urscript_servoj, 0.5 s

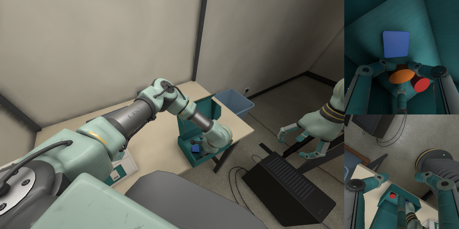R joints 104 46 -106 99 130 -100 -67, 507 -264 262, 0 0 -100, -86 51 0, 60, tips 0 -38 147, 33 19 147, -33 19 147. L joints 81 5 -121 87 86 -78 -8, 507 20 19, 28 14 -95, 56 78 28, 32, tips 0 23 146, 20 -9 143, -24 -14 146. Torso joints 424. Base. Camera 98 32 679, 62 29 -73, 42 -91 0
servoj([1.8212, 0.8069, -1.8450, 1.7354, 2.2646, -1.7481, -1.1746]) # right
rq_move(147) # right
set_thumb([0.000, -0.038, 0.147]) # right
set_index([0.033, 0.019, 0.147]) # right
set_middle([-0.033, 0.019, 0.147]) # right
servoj([1.4193, 0.0787, -2.1197, 1.5239, 1.4945, -1.3694, -0.1469]) # left
rq_move(197) # left
set_thumb([0.000, 0.023, 0.146]) # left
set_index([0.020, -0.009, 0.143]) # left
set_middle([-0.024, -0.014, 0.146]) # left
set_torso([0.424])
set_base([0.000, 0.000, 0.0000])

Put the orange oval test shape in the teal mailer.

servoj([1.8230, 0.8083, -1.8453, 1.7390, 2.2647, -1.7482, -1.1723]) # right
set_index([0.033, 0.019, 0.146]) # right
servoj([1.4199, 0.0770, -2.1204, 1.5253, 1.4946, -1.3719, -0.1435]) # left
rq_move(188) # left
set_thumb([0.000, 0.026, 0.146]) # left
set_index([0.023, -0.011, 0.144]) # left
set_middle([-0.026, -0.016, 0.146]) # left
set_base([0.000, 0.000, -0.0003])
